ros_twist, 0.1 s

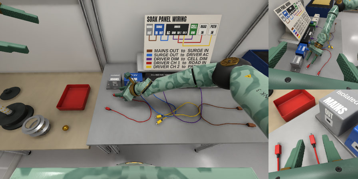R 503 90 51, 34 72 -61, 91 -42 2, 40. L 421 287 432, 23 -89 -39, -96 -16 -22, 110. Base. Head 0 52. Camera 122 0 565, 62 0 -79, 0 -100 0

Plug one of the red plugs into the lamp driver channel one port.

right_twist: {linear: {x: 0.002, y: 0.050, z: -0.045}, angular: {x: 0.00, y: 0.01, z: 0.27}}
right_gripper: {position: 0.033}
left_twist: {linear: {x: 0.000, y: 0.000, z: 0.000}, angular: {x: 0.00, y: 0.00, z: 0.00}}
left_gripper: {position: 0.110}
cmd_vel: {linear: {x: 0.000, y: 0.000}, angular: {z: 0.00}}
head: {pan: 0.00, tilt: 0.00}
